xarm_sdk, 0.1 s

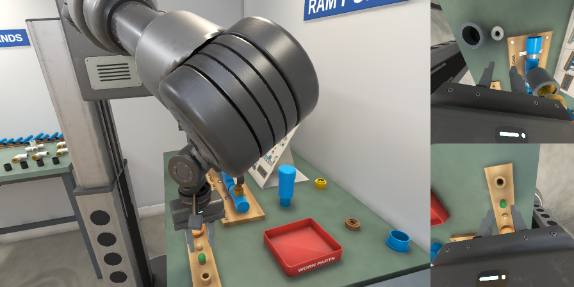R 204 -341 68, 0 0 -100, -98 -20 0, 36. L 215 105 128, 0 0 -100, 96 -26 0, 34. Base. Camera 216 -767 491, 8 92 -38, 99 -11 -6
right.set_servo_cartesian([204.0, -340.6, 68.2, -179.8, 0.0, -78.7])
right.set_gripper_position(275)
left.set_servo_cartesian([214.6, 104.8, 128.0, 180.0, -0.2, 74.8])
left.set_gripper_position(260)
base.move(0.0, 0.0, 0.0)

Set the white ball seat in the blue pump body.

right.set_servo_cartesian([202.1, -341.4, 65.0, -179.8, 0.0, -78.7])
left.set_servo_cartesian([211.2, 121.2, 114.0, 179.9, -0.2, 60.9])
left.set_gripper_position(390)
